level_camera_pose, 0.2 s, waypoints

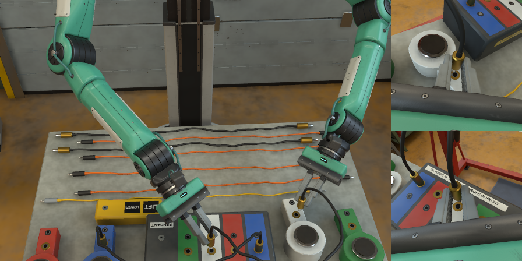R 25 961 574, 58 52 -63, -74 0 -68, 15. L 263 1008 705, -51 51 -69, -80 1 60, 15. Base. Camera 1108, 0 73 68, 100 0 0
R506740394558552437426500432015 L566752426449551431420501560015 B500500500

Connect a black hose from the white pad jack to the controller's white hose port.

R506744395558552437426500432000 L565755427449551431420501560000
